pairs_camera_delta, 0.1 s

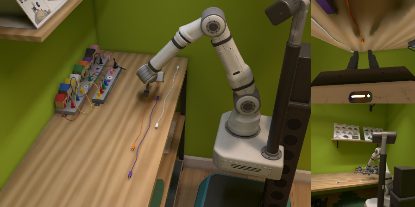R 0 -128 1972, 18 0 98, -98 -12 18, 25. Base. Camera 1080, -1 -82 -57

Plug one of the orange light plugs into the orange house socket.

position x=+1 y=+8 z=+9 rotation rx=-0.3 ry=+0.1 rz=-0.3 | base forward=+0 left=+0 turn_left=+0.0
